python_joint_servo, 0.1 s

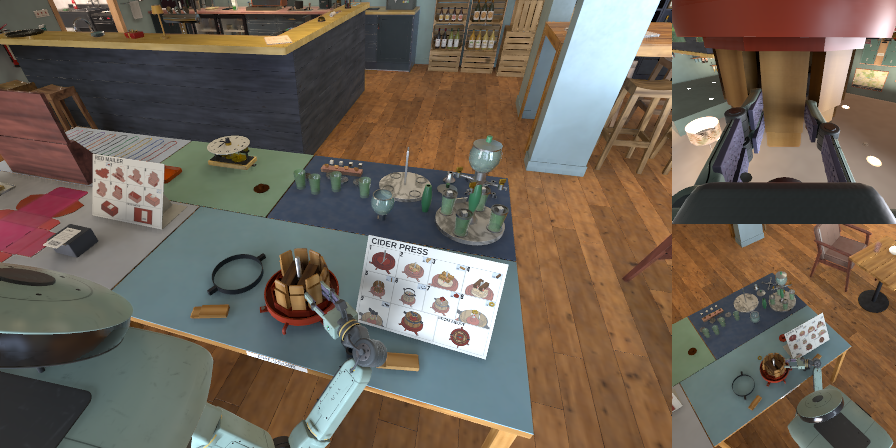R joints 88 28 -38 111 -70 87 -48, 637 -204 135, 67 74 0, -74 67 0, 41. Torso joints 607. Base. Camera -30 -437 952, 76 19 -62, 21 -98 -4
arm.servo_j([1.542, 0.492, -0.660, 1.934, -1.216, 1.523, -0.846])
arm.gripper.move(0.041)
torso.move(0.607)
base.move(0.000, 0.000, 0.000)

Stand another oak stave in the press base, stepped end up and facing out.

arm.servo_j([1.547, 0.467, -0.665, 1.924, -1.227, 1.538, -0.874])
arm.gripper.move(0.032)
